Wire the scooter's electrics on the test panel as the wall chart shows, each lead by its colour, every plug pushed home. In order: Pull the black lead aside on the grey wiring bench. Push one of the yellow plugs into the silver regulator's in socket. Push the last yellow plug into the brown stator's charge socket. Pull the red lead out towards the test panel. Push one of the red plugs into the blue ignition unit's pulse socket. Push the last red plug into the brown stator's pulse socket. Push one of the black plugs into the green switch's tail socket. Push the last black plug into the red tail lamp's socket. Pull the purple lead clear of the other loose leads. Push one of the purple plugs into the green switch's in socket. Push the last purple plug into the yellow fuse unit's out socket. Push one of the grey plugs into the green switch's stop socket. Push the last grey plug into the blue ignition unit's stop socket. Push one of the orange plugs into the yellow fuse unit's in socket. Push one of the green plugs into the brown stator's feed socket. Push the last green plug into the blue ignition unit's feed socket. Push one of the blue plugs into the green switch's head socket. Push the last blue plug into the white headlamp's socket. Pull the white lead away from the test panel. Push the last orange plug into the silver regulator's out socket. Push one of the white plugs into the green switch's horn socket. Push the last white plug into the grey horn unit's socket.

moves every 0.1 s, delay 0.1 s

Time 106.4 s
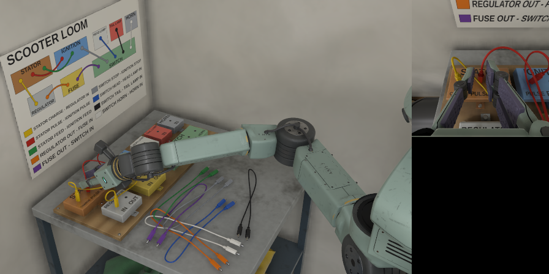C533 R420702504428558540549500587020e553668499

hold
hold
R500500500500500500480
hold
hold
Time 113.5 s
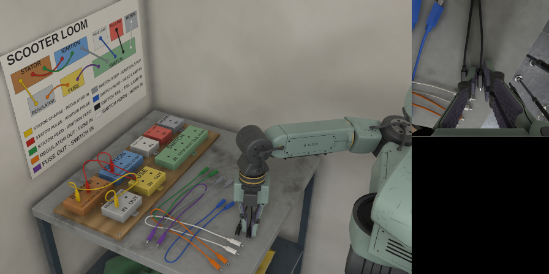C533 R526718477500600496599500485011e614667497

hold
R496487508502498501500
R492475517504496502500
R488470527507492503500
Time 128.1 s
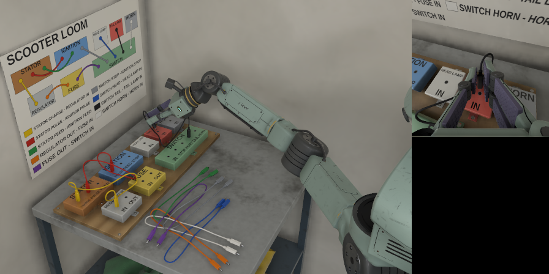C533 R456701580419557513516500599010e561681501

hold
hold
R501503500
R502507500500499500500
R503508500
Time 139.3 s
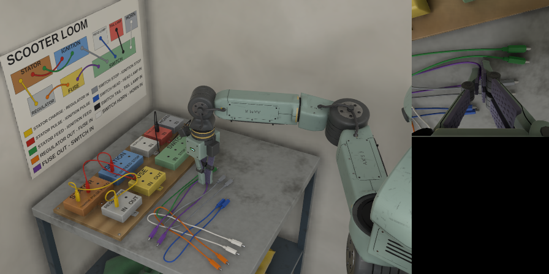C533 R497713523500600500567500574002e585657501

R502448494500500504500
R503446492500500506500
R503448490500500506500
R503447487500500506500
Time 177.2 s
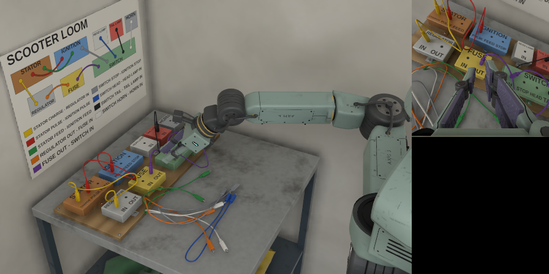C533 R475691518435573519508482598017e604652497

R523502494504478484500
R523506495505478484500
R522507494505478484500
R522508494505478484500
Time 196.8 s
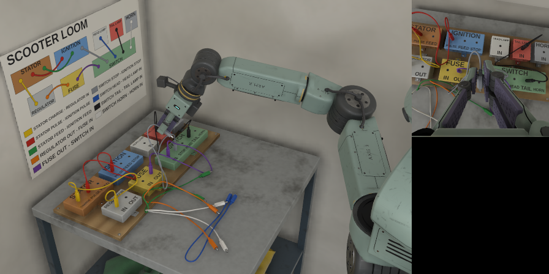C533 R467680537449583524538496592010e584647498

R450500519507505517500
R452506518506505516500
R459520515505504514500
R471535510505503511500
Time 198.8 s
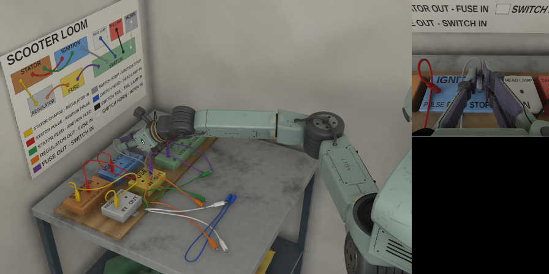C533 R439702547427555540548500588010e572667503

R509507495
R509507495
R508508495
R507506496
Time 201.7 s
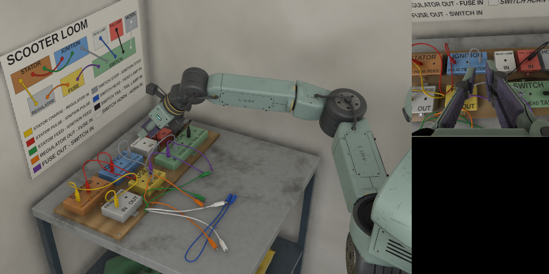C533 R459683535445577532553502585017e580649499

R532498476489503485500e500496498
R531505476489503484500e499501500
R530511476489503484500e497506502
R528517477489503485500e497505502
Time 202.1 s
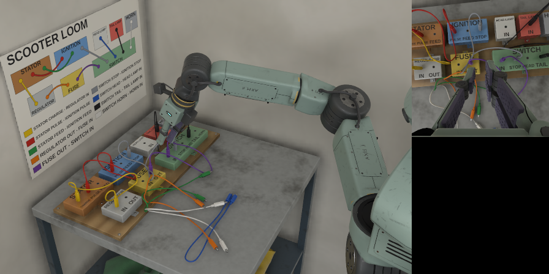C533 R472682525466591521557502582017e581646498

R527523479490503485500e497503501
R527527480490502484500
R524532481490502485500
R523536482489503485500
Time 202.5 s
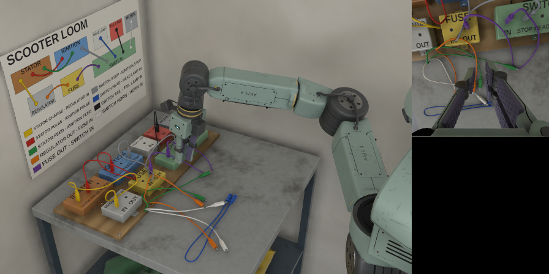C533 R484693516487599509560501580017e580648499

R519536485491503488500
R513533490495502492500
R507527494498500496500
R503520497
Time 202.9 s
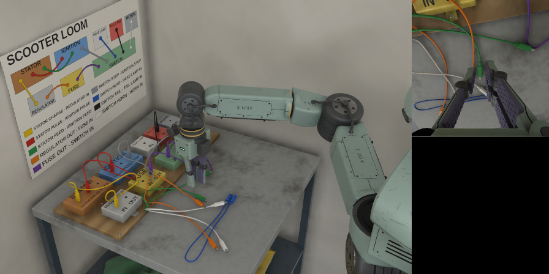C533 R491708510502600499563500577017e579653500

R501511499
hold
hold
hold
R505502498495500504497
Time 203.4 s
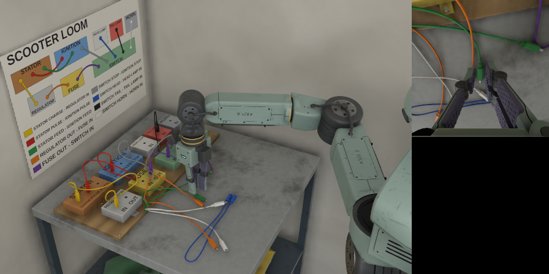C533 R492712510503600498563500578017e580655501

R509504496490500509500
R511504496489501511500
R510504496489500511500
R509504495489500511500
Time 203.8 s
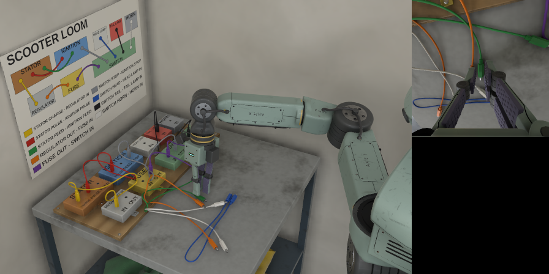C533 R495713509492599487562515577014e589661502

R509504495490500510500
R506506497493500507500
R502508499
R500507500
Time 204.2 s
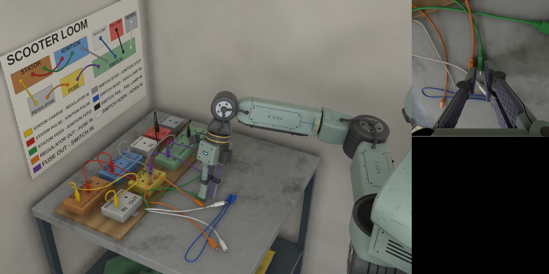C533 R498715507479594474559534573014e599670502

R500505500
hold
R500502499501500499500
R499502499505500496500
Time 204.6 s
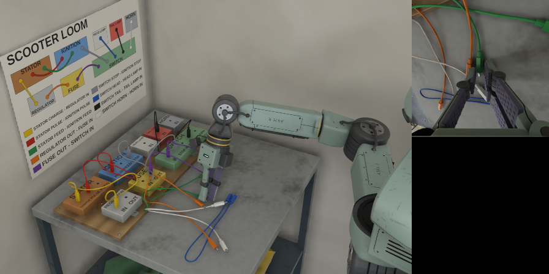C533 R498717507478594473559534573014e599671502

R499502499509500493500
R499502499511500491500
R499503499512500489500
R498502498512500489500
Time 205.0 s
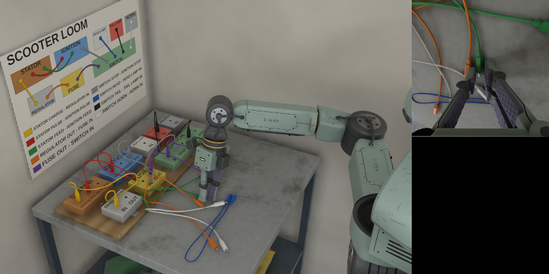C533 R498717507487598484561521576014e595665502

R498502498512500491500
R499501499507500494500
R500501500502500498500
R500500501
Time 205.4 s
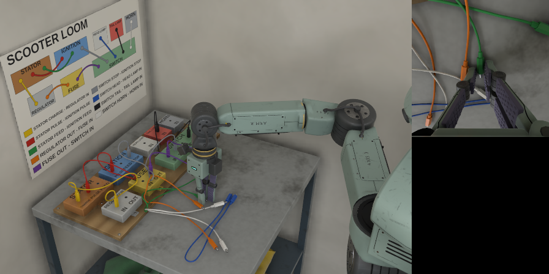C533 R497718506500600500562500578014e588657501

R500500500500500500493
R500500500500500500486
hold
hold
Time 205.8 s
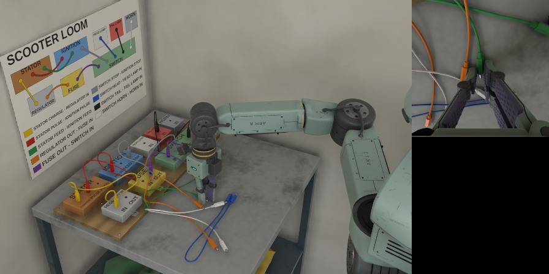C533 R498718506500600500563500578011e588657501

hold
hold
hold
R502499502
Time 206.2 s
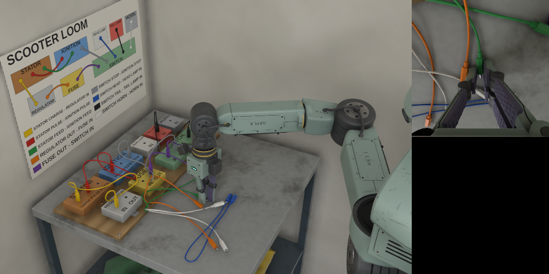C533 R498718506500600500563500578010e588657501

R504498503
R506498504
R507500505
R506501504
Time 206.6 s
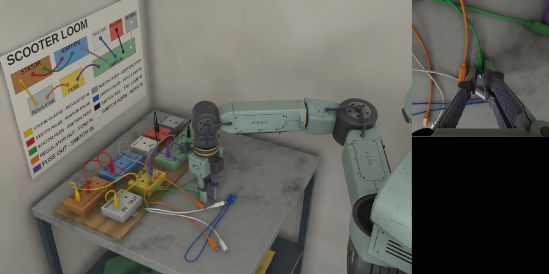C533 R499717507500600500563500578010e589657501

R503502502500500500510
R501501501500500500506
hold
hold
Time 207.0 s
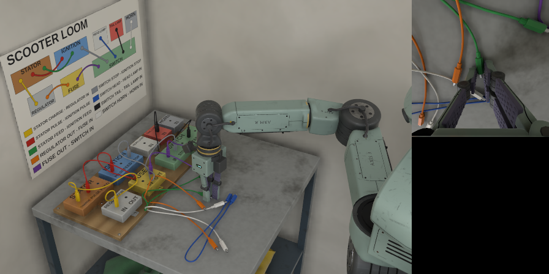C533 R501718508500600500563500578015e591657501

hold
R500495500
R499490501
R495487505499500498500
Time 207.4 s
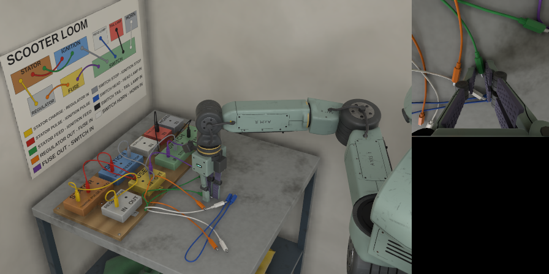C533 R501717508500600500563500578016e591657501

R490488508498500497500
R486492510498500498500
R488496510
R493498506
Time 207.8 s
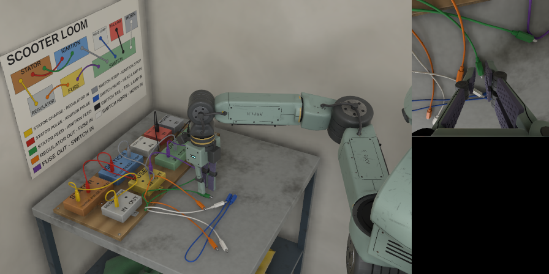C533 R497712511503600498563500578016e585655501

hold
hold
R500500500
R499500499500501500500
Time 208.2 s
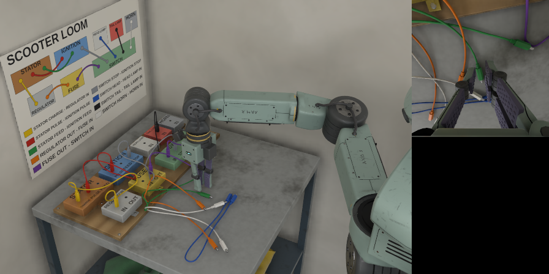C533 R495711513503600498563500578016e583655501

R495497489500506500500
R491494479500511500500
R491498480500511500500
R494505486500507500500
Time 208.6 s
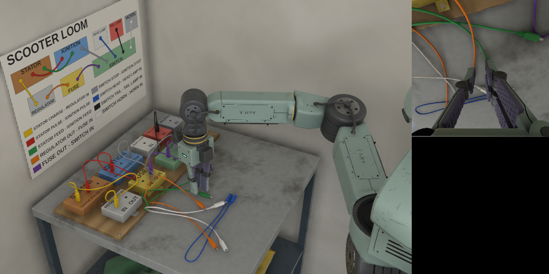C533 R493710507503600497571500571016e581653501

R498505493500504500500
R500502498
R500500500
hold
R500501500500501500500
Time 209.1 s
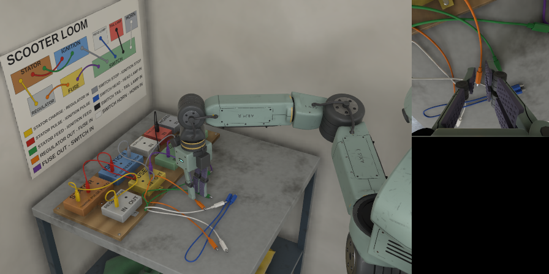C533 R492712504502600498574500567016e580653500

R502505497500507500500
R504509495500513500500
R503511496500509500500
R501511499500503500500
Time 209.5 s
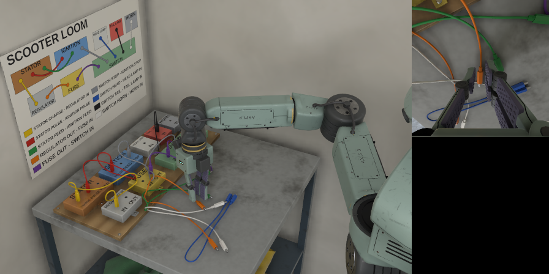C533 R492714503502600497581500559016e581653500

R500509500
R500506500
hold
R500501500
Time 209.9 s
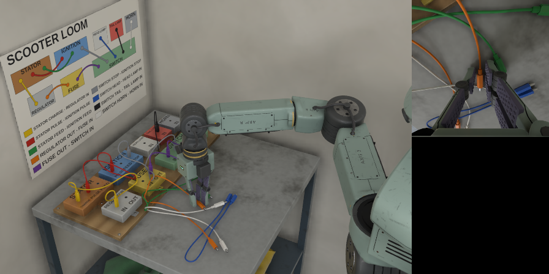C533 R493718503502600497583500556016e582655501

R500501500500500500483
hold
hold
hold
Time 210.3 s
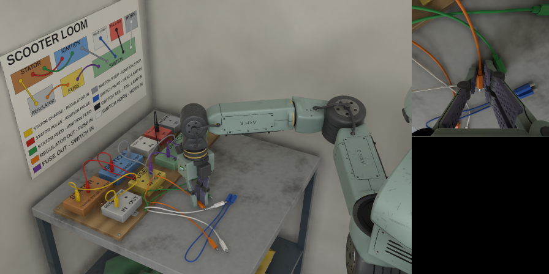C533 R493718503502600498583500556011e582655501

hold
hold
hold
hold
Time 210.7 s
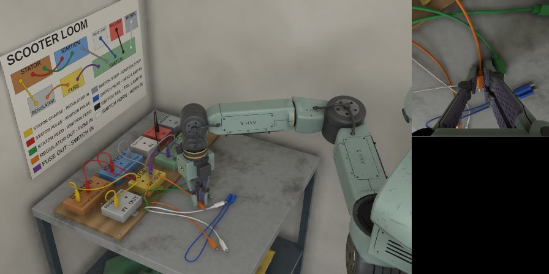C533 R493718503502600498583500556010e582655501

R495487501502497503500
R490473503504494507500e505493498
R486467504506491510500e507493498
R482470505507490512500
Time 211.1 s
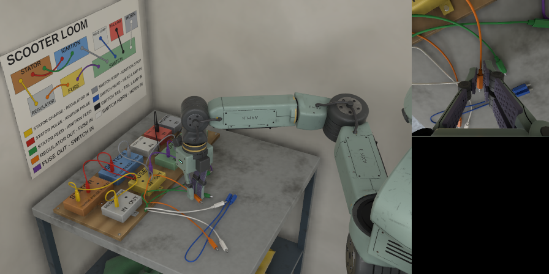C533 R490710504495600501579503561010e583653500

R479474507508489513500
R479478507508489513500
R478480508509489513500
R478482508509489513500
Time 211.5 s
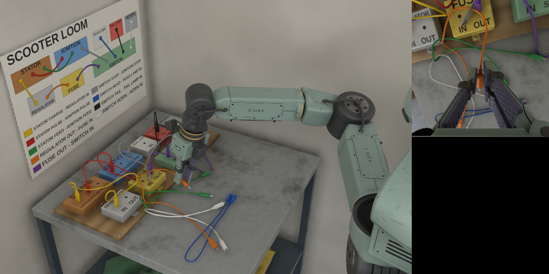C533 R481699507475596511566509574010e585651500

R478484507508489513500
R479485507508489513500
R479485507508490513500
R479486507508490513500
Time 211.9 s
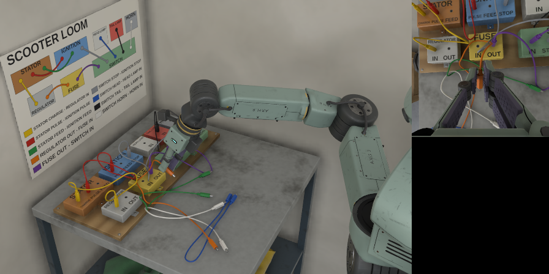C533 R471692510455588516551510585010e587654500

R479487508508489513500
R478488508508489513500
R478491509508489513500
R477495509508489513500
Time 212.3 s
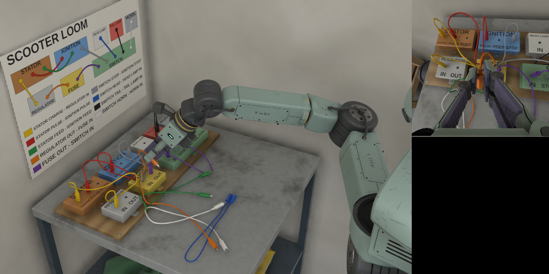C533 R461686513437576517534508594010e589659502

R478503509508489513500
R480513508508490513500
R486525505506492510500
R493531502503496506500
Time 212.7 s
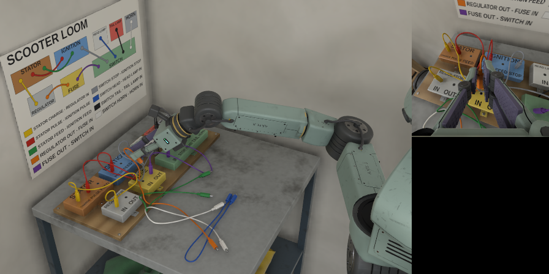C533 R452689517422561514518501598010e588670503

R497529501502498503500
R499522501
R500512500
R500504500
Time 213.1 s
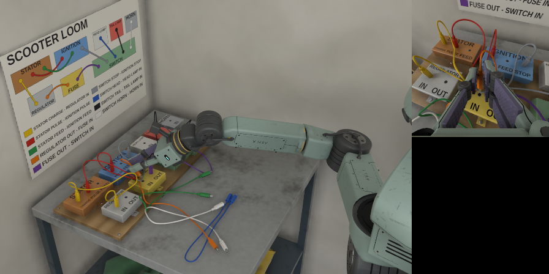C533 R451700517419557513515500599010e590680504

hold
hold
R505499498
R510500496
R507503497
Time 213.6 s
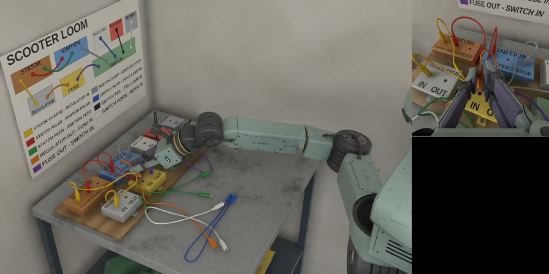C533 R452701517419557513515500599010e591681503

R501507500
R495506502
R490502504
R488500505
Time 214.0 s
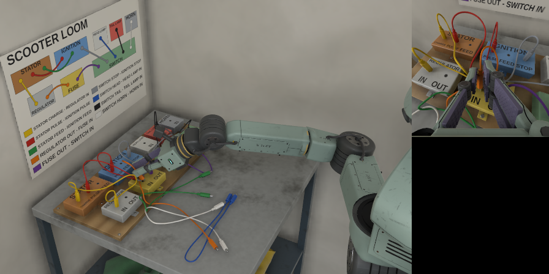C533 R453703516419557513515500599010e592682503

R487500506
R488500506
R490500504
R499500500
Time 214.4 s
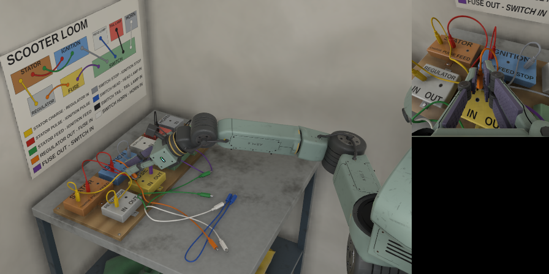C533 R447703519419557512515500599010e586681504

R509501496
R514499494
R513499495
R507500496
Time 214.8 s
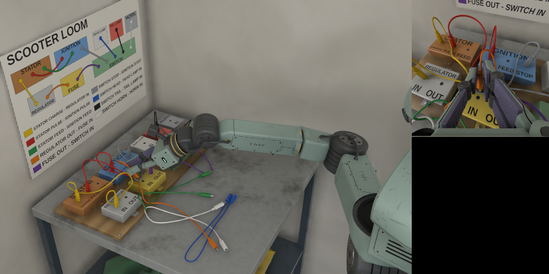C533 R450702518419557513516500599010e589682504

hold
hold
hold
R497501503500506500500
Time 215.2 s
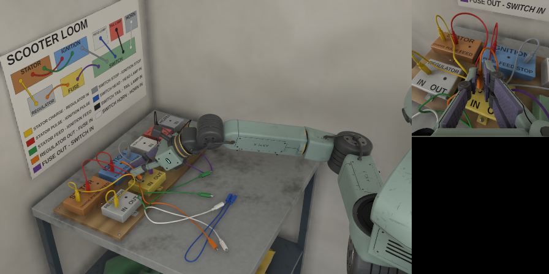C533 R452702517419557513515500599010e591682503

R493503507500512500500
R490503510500515500500
R488501513500516500500
R486499514500516500500
